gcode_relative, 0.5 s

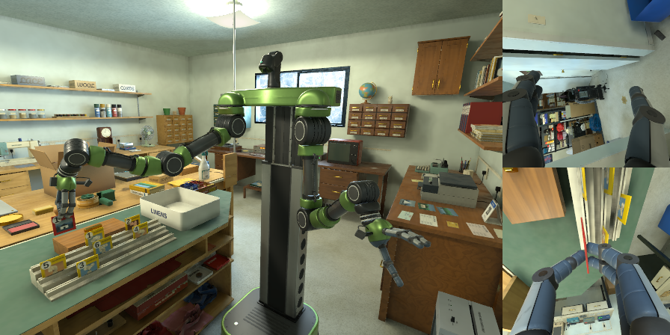R 806 -394 213, 22 9 -97, -4 100 9, 0, tips 0 -8 145, 12 7 146, -12 8 146. L 368 637 196, 54 78 -31, -18 -25 -95, 126, tips 0 75 145, 12 -74 147, -12 -74 147. Base. Camera 1118 665 587, -79 -58 -22, -59 81 1

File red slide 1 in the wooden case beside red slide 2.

T1 G91 G1 X-0.2 Y0.1 Z0.0 A0.0 B0.0 C0.0 S0.6
T2 G91 G1 X0.2 Y0.0 Z-0.1
M100 (base) -136.1 -31.0 0.0
